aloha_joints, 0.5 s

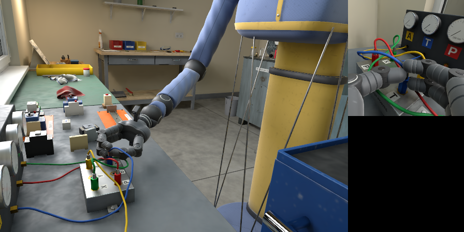R joints 7 23 -42 92 1 0 105, 768 45 77, 78 62 -12, 63 -77 11, 0, tips 0 -11 158, 15 4 161, -15 13 161. Torso joints 892. Camera 933 647 391, -49 -81 -31, -86 51 5
[0.115, 0.396, -0.733, 1.609, 0.024, 0.004, 1.830, 0.00, 0.000, -0.011, 0.158, 0.015, 0.004, 0.161, -0.015, 0.013, 0.161, 0.892]

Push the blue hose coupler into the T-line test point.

[0.113, 0.398, -0.733, 1.612, 0.026, 0.003, 1.824, 0.00, 0.000, 0.003, 0.148, 0.015, -0.007, 0.152, -0.015, -0.002, 0.153, 0.892]
